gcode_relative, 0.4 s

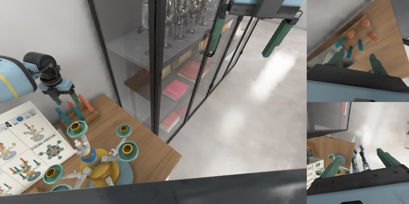R 430 -240 502, 0 -1 -100, -33 -94 1, 110. L 585 357 181, -1 0 -100, -7 -100 0, 75. Base. Camera 131 -6 667, 65 -5 -75, -8 -100 0

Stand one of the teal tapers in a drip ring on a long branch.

T2 G91 G1 X-0.7 Y-10.7 Z-35.1 A0.5 B-0.1 C0.0 S36.7
